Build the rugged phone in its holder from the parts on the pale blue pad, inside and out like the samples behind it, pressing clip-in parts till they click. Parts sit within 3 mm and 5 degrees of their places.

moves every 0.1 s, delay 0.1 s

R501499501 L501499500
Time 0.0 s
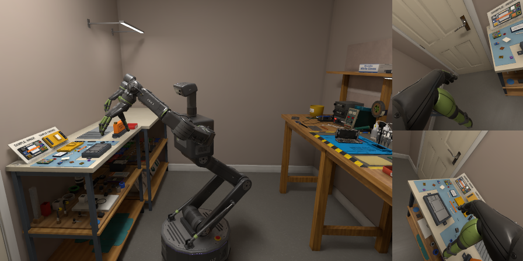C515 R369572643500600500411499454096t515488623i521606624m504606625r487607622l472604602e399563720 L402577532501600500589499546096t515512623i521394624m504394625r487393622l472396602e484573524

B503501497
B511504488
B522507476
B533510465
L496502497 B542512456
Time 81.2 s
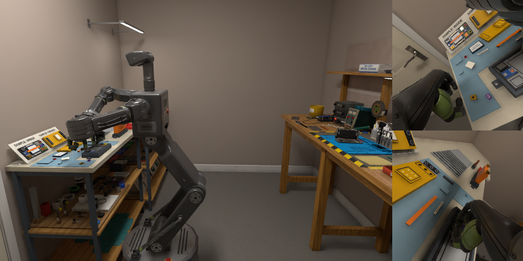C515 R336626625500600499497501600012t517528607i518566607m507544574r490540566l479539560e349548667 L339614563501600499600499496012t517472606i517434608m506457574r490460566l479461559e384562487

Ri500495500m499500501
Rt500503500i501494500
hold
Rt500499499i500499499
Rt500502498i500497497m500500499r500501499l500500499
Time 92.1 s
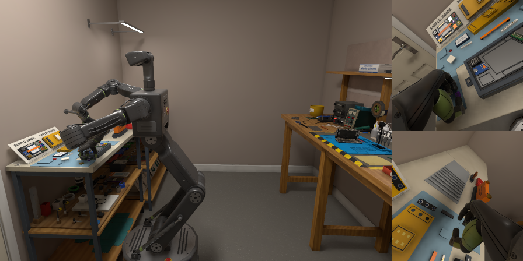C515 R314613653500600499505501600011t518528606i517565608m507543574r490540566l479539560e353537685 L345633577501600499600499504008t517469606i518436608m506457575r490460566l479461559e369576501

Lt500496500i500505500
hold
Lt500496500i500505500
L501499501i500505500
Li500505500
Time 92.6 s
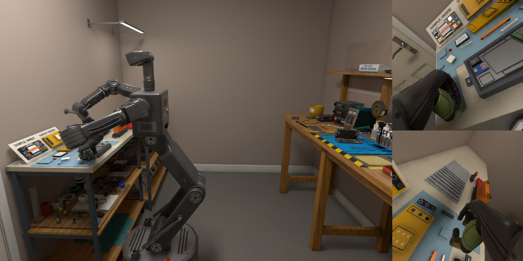C515 R314613653500600499505501600011t518528606i517565608m507543574r490540566l479539560e353538685 L345634576501600499600499504002t517466606i518440608m506457575r490460566l479461559e369576501

Lt500501499i500502499m500500499
Lt501498498i501503497m500500497r500499498l500500498
Lt501495497i501505496r500500497
Li501504497m500500497l501500497
Lt501493497i501506497m500500497r500500497
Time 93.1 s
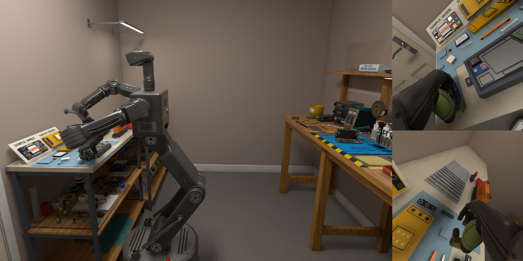C515 R314613653500600499505501600011t518528606i517565608m507543574r490540566l479539560e353538685 L345634577501600499600499504002t518467606i518442608m506457572r490460564l479461558e369576501

Lm500500497r500500497l501499497
Lm500500497r500500497
Lm500500497r500500497l500500498
Lm500500497r500500497l500500498
L501496500
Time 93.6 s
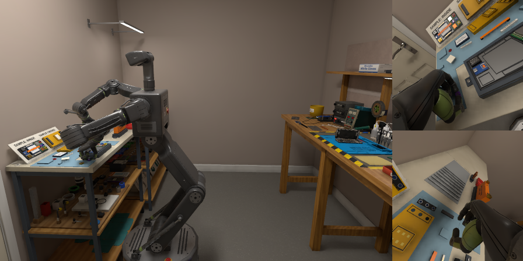C515 R314613653500600499505501600011t518528606i517565608m507543574r490540566l479539560e353538685 L345634577501600499600499504002t518467606i518442608m507457567r491460560l479460554e369576501

L501493501m500500497r500499498l500499498
L501488504
L501483509
L500480522500501500500m500499499r499499499l500499499
L499479536500502500500
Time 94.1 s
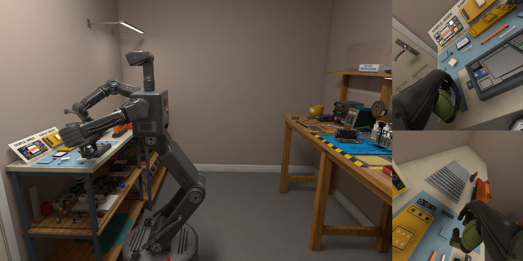C515 R314613653500600499505501600011t518528606i517565608m507543574r490540566l479539560e353538685 L345629578501600499600499505002t518467607i518442608m507457564r491459558l479459552e367574503

L499483547500502500500e467498548
L499488553500502500500m500499499r500499499e469500556
L499492555499502500500e473500558
L499495554500502500500
L499499553500503500500
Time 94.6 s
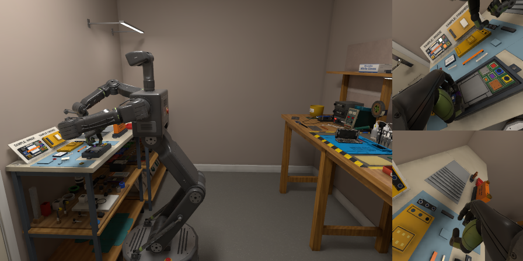C515 R314614653500600499505501600011t518528606i517565608m507543574r490540566l479539560e353538685 L343621606501600498600499500003t518467607i518442608m507455563r490458556l478459551e351574529

L499502551
L499505540500502501500
L500507527
L500506513
R501499499 L500504504
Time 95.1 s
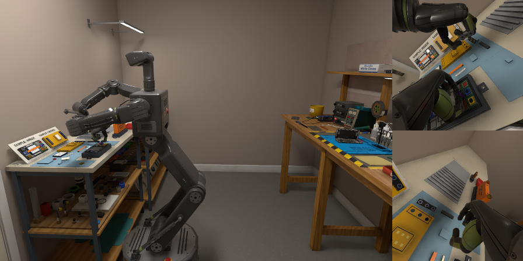C515 R314614653500600499505501600011t518528606i517565608m507543574r490540566l479539560e353538685 L343623627501600498600499497003t518467607i518442608m507455563r490458556l478459551e347577553

L501502500
hold
hold
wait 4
L501499498
hold
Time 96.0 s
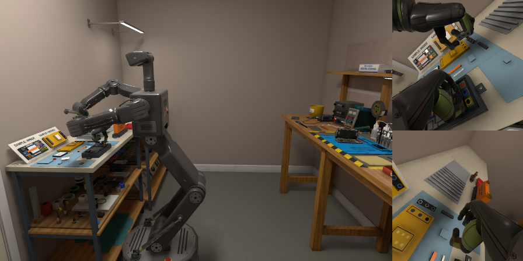C515 R314614653500600499505501600011t518528606i517565608m507543574r490540566l479539560e353538685 L343625628501600498600499497003t518467607i518442608m507455563r490458556l478459551e348578554

L501499498
hold
hold
L501500500e499497499
L501501500
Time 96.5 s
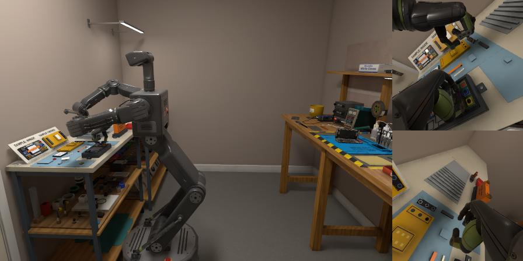C515 R314614653500600499505501600011t518528606i517565608m507543574r490540566l479539560e353538685 L343625628500600498600499497003t518467607i518442608m507455563r490458556l478459551e348578553

L501502499
L501503499
L501502499
L501501500t500495497i501504499r500499500
Lt500498499i500501500
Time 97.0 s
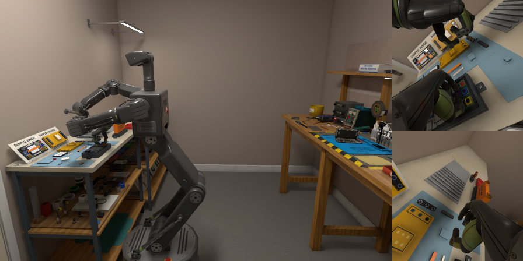C515 R314614653500600499505501600011t518528606i517565608m507543574r490540566l479539560e353538685 L343626628501600498600499497003t518467607i518442608m507455563r490458556l478459551e348578553

Lt500501500i500499500r500501500
Lt500504500i499497500r500501500
hold
Lt500502500
L501499499i500498500
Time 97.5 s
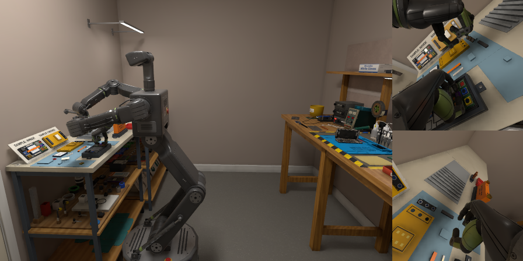C515 R314614653500600499505501600011t518528606i517565608m507543574r490540566l479539560e353538685 L343627628500600498600499497007t518470606i518440607m507455563r490458556l478459551e348578553

Li500498500
L501498499i500498500
hold
Lm500501502r500500502l500501501
Lm500501506r500501504l500501503
Lt500499500m500502507l500501503
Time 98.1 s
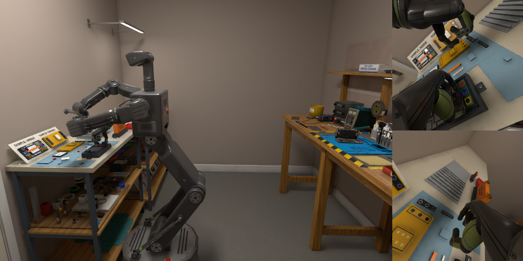C515 R314614653500600499505501600011t518528606i517565608m507543574r490540566l479539560e353538685 L343626628501600498600499497008t518470606i518438607m507455564r490459557l478459552e348578553

Lm500501507r500501506l501501505
Lm500500506l500500503
Lr500500504l500500503
L501496499l500500502
L500494500501501500500m500500501r500500502
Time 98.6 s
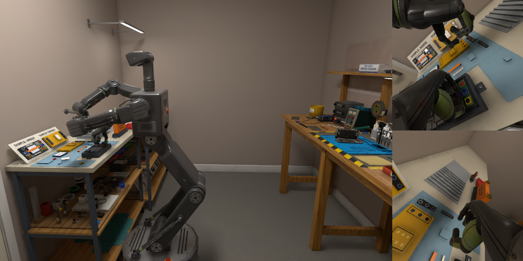C515 R314614653500600499505501600011t518528606i517565608m507543574r490540566l479539560e353538685 L343626628501600498600499497007t518469606i518438607m507456573r490460564l478460557e348578553

L493495500501501502500l500500501
L488496500501500504500l500500501
L491499500
L497501500501500501500l501501501
L501503500
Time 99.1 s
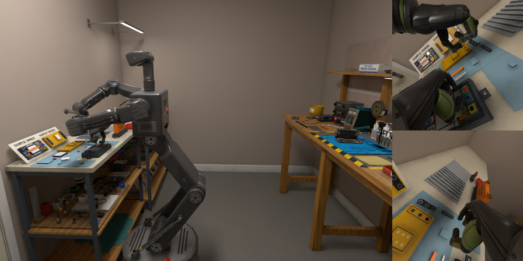C515 R314614653500600499505501600011t518528606i517565608m507543574r490540566l479539560e353538685 L338625628497600500600503496006t518469606i518438607m507457574r490460566l478460559e347577552

L502505500
L502505499
L502506499
L502508499
L501509499t500502502
